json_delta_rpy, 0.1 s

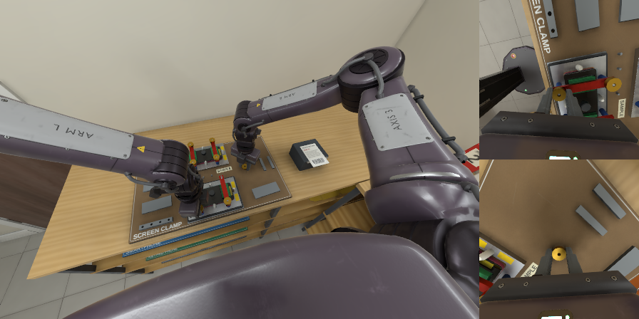R 503 -152 28, -1 0 -100, -71 -71 1, 26. L 346 62 82, 0 0 -100, 96 -27 0, 25. Base. Camera 127 -20 623, 57 -16 -81, -27 -96 0

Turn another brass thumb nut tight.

{"right": {"grip": 0.00}, "left": {"rotation": {"roll": 0.0, "pitch": 0.0, "yaw": -12.8}, "grip": 0.00}}
